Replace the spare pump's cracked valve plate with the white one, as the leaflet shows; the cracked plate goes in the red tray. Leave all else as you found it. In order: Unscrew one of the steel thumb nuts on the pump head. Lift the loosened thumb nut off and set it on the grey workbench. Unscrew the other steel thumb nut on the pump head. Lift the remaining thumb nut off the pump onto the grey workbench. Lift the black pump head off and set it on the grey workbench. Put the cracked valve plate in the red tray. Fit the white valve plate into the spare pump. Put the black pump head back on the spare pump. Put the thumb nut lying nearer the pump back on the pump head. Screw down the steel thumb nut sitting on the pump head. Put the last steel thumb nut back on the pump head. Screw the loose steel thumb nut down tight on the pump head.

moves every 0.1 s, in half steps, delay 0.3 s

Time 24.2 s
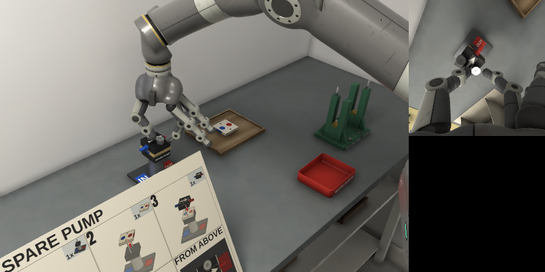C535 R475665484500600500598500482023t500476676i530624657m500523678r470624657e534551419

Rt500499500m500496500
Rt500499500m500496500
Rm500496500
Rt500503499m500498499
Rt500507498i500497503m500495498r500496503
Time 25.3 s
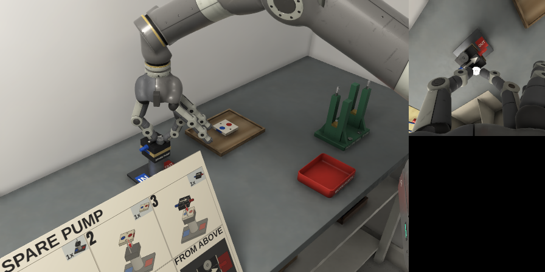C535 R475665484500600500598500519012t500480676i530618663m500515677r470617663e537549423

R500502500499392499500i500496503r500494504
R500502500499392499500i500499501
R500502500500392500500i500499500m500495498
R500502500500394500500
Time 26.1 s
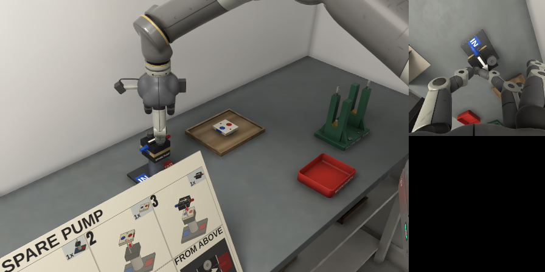C535 R474664484500600500472500596009t500482676i530611668m500514677r470607670e545547435

R500504497500392500500
R501504499500392500500i500499501
R501506499499394499500e518510530
R501506499500396497500m500494498
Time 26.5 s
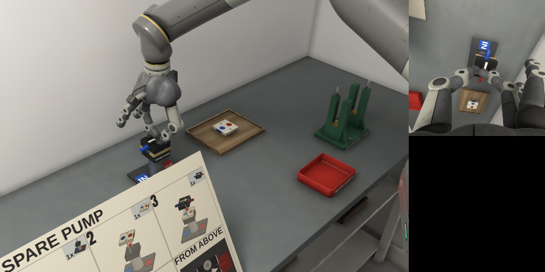C535 R474664484500600500410500543008t500483675i530607670m500513677r470606670e549547440

R501506499500398500500t500505499i500497501m500493498r500497501
R501506499500398500500t500505498i500497502m500492497r500496502
R501506499500398500500i500495502r500494503
R503508500500398497500t500505498i500494503m500493497r500493504
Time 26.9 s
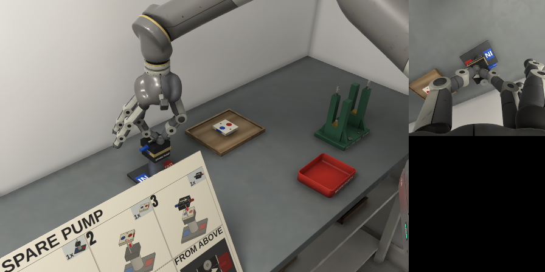C535 R474664484500600500407500463006t500483675i530606671m500513677r470606671e553549446

R503506500500398497500r500493503
R503506500500398500500i500494503m500493498r500495502
R503506500500410500500
R503508500500450500500
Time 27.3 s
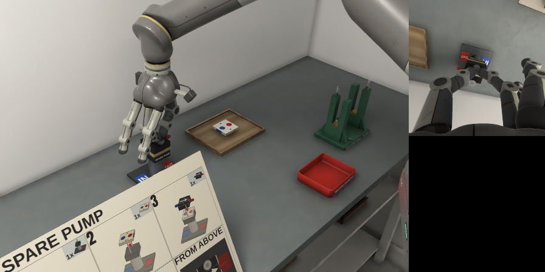C535 R474664483500600500461500408003t500486674i530600674m500512676r470599674e555550450

Rr500499501
hold
hold
R501506501t500501500i500501500r500501500
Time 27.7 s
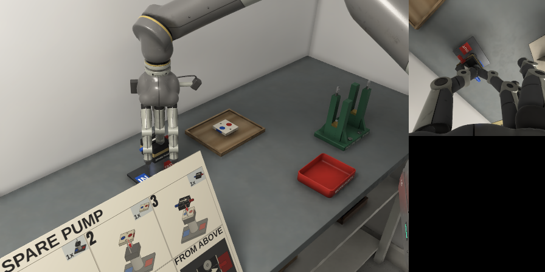C535 R474664483499600500512500401000t500488674i530595676m500511677r470595676e557551452

R501504501499508499500t500497501i500510495m500499499r500510495
R503502503499546499500t500491502i500520488m500507501r500521488e487494482
R503500503500586500500t500488502i500521487m500511501r500521487
R500498500501602499500t500487503i500516489m500511502r500516489
R499494499500604500500t500493501i500512490m500506501r500511491
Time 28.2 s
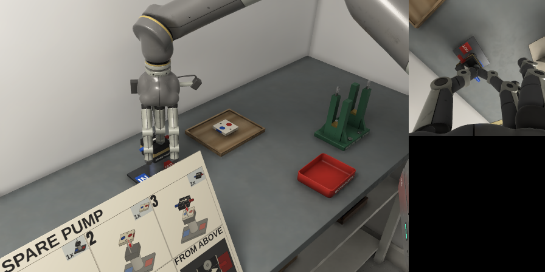C535 R474664483500600500506500400001t500487674i530600674m500511676r470600674e556550450

R499496501500604500500r500508493
R501498501500602500500
R500500500500604500500
R500500500500606500500
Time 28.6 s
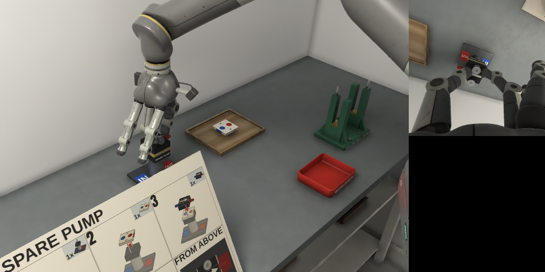C535 R474663484500600500434500425023t500476676i530621660m500522678r470621660e553548445

R499500501499606501500i500501500
R500500503499608501500
R501500501500608500500
R500498500500606500500
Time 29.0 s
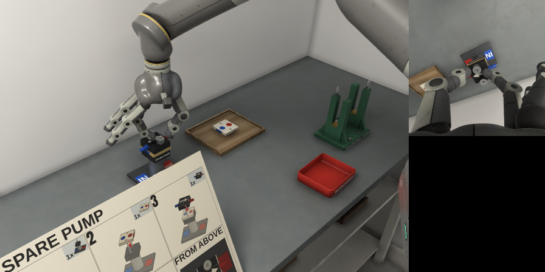C535 R474663484500600500400500496023t500475676i530624657m500522678r470625657e549547440

R500498500500606500500
R501500501500608500500
R501502501500608500500
R501500499500606500500
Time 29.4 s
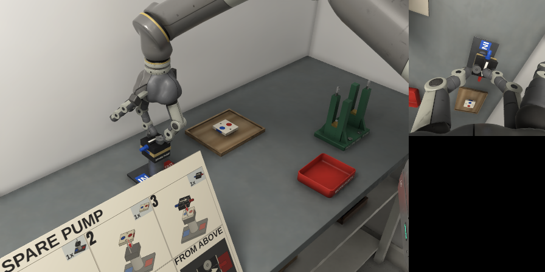C535 R474663484500600500430500571023t500475676i530625657m500522678r470625657e545547434

R501500499500606500500e485500478
R501500499500608500500
R503500500500608500500
R501502499500608500500
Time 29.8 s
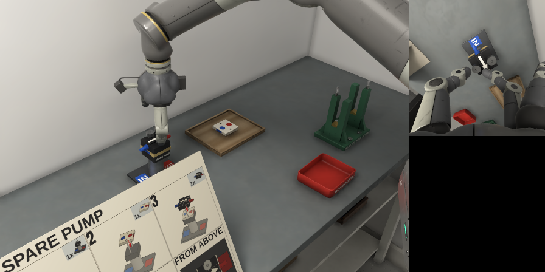C535 R474663484500600500506500600023t500475676i530625657m500522678r470625657e541547429

R500502497500606500500
R500504500500606500500
R500508500500606500500
R501510499500606500500
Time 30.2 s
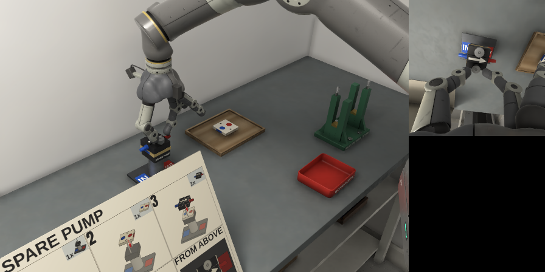C535 R475663484500600500578500562023t500475676i530625657m500522678r470625657e537548422

R501506499501574499500
R500502500501530499500
hold
hold
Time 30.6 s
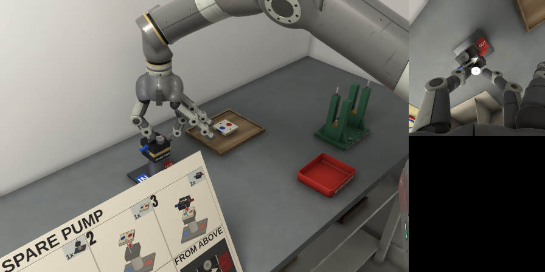C535 R475665484500600500599500488023t500475676i530625657m500522678r470625657e533552416

Rt500502500m500498500
Rt500505500m500495500
hold
Rt500501500m500495500
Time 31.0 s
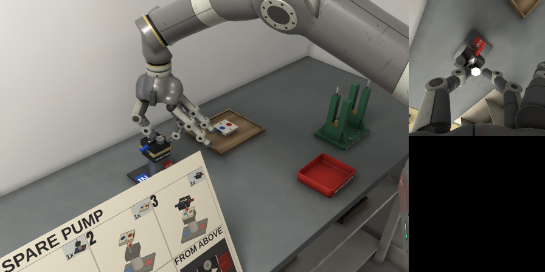C535 R475665484500600500598500482023t500475676i530625657m500522678r470625657e532552416

Rt500499500m500495500
Rm500495500
Rt500504499i500499501m500497499r500499501
Rt500508498i500496503m500493497r500494505
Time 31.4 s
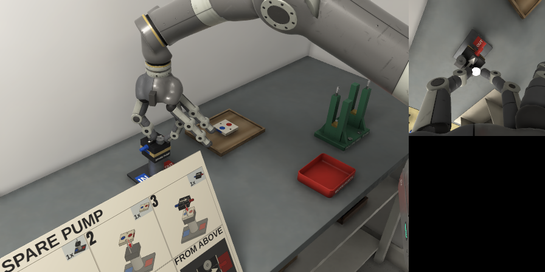C535 R475665484500600500598500482016t500477676i530625657m500516679r470625657e532552416

R499500499500498500500t500510497i500492507m500491496r500493506
R500500500500466500500t500508497i500493506m500492496r500492506
R500500500500422500500t500506498i500492506m500493497r500492506
R500500500500398500500r500492506
R500502500500394500500r500492505
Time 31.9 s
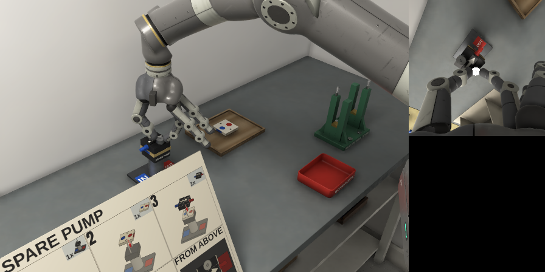C535 R475665484500600500600500493013t500479676i530619662m500515678r470618662e533552417

R500502500500392500500i500495503r500492505
R500500500499392499500i500494504
R500502500499392499500
R500502500500394500500
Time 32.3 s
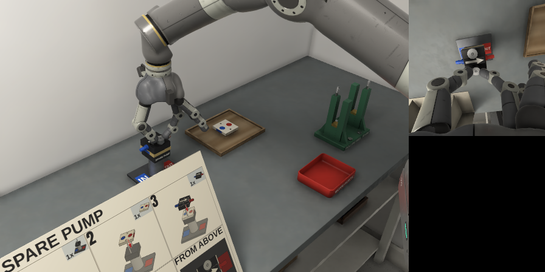C535 R475665484500600501574500567013t500480676i530612667m500515678r470608669e537549423

R500500500500394500500e525494534
R500502500500392500500
R500502500499392499500
R501502499499392499500
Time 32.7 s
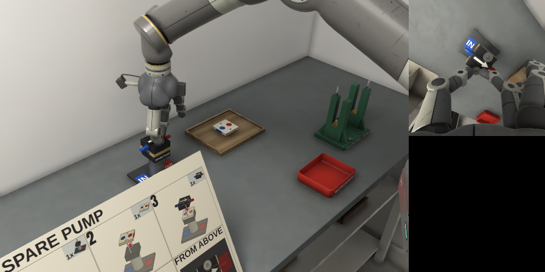C535 R474665484500600500500500600012t500480675i530607670m500516678r470606670e542547430

R501502499500394500500
R501502499500394500500
R501502499500392500500
R500502497499392499500
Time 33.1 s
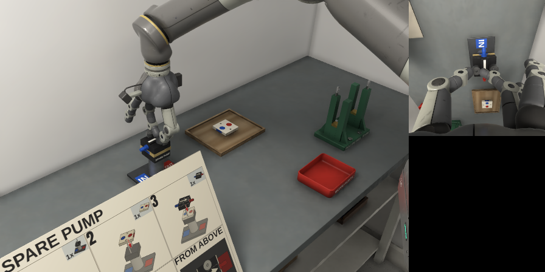C535 R474665484500600500426500567012t500481675i530607670m500516678r470606670e546547436

R501502499499392499500
R501504499500394500500
R501502499500394500500
R501502499500396500500
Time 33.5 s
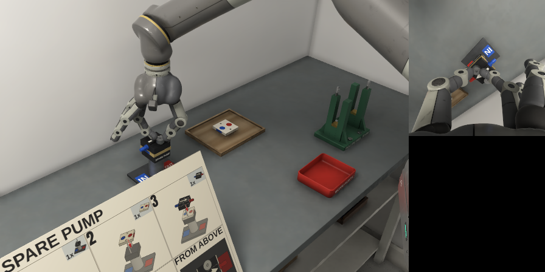C535 R474665484500600500401500490012t500481675i530607670m500516678r470606670e550548442

R503504500500398500500
R503504500501398499500
R503504500501398499500
R503504500500398500500
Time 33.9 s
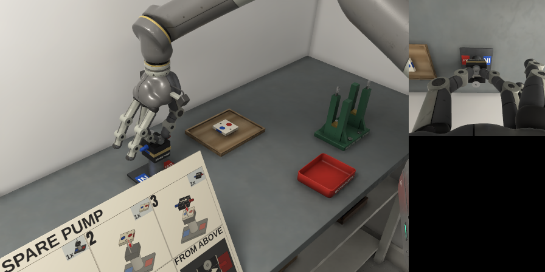C535 R474664484500600500439500421011t500481675i530607670m500515678r470606670e553549446

R503504500500418500500
R501504501500460500500
hold
hold
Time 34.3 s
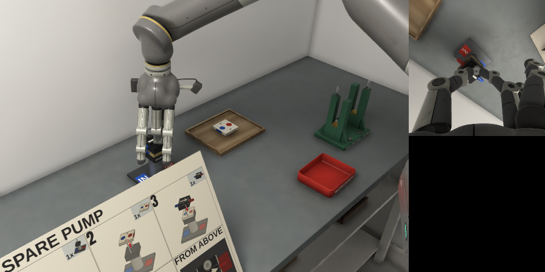C535 R474664483500600500508500400011t500481675i530607670m500515678r470606670e556550450

R501502501t500502499i500499500m500494498
R500500500499508499500t500501500m500498499
R500498500499544499500t500499500i500501500m500501500
R500496500500584500500t500498500i500501500m500502500
R500494500500602500500t500496500m500504500
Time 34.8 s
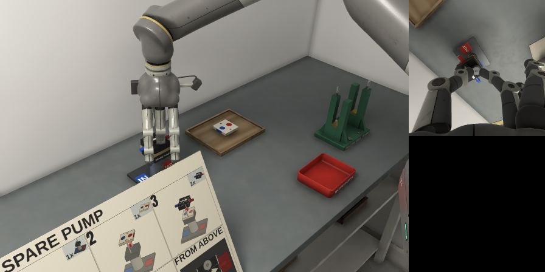C535 R474664483500600500511500401011t500481675i530606670m500515678r470606670e556550450

R500494500500604500500t500496500m500504500e488492483
R499496501500602500500i500508495m500505500r500508495
R500498503500602500500i500512491r500513491
R500498500500602500500t500499500i500511492r500514490
